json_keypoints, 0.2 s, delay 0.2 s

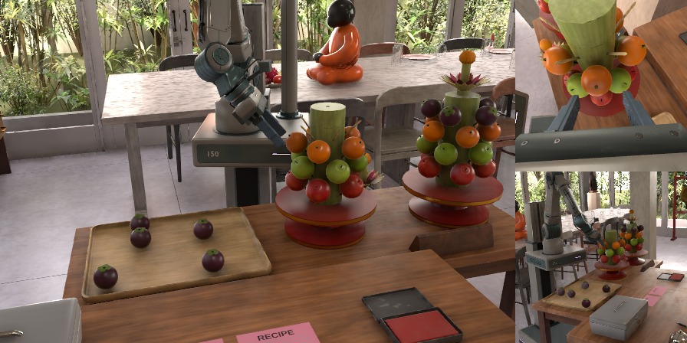R 409 136 247, -1 65 -76, 100 -2 -3, 64. Base. Camera 1507 182 590, -93 -8 -37, -8 100 -2
{"arm": {"points": [409.8, 58.4, 338.4, 367.2, 136.8, 248.0, 450.9, 135.0, 245.7]}, "base": [0.0, 0.0, 0.000]}

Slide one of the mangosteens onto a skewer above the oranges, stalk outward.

{"arm": {"points": [428.6, 35.0, 326.8, 385.7, 90.5, 220.8, 468.4, 78.7, 214.3]}}
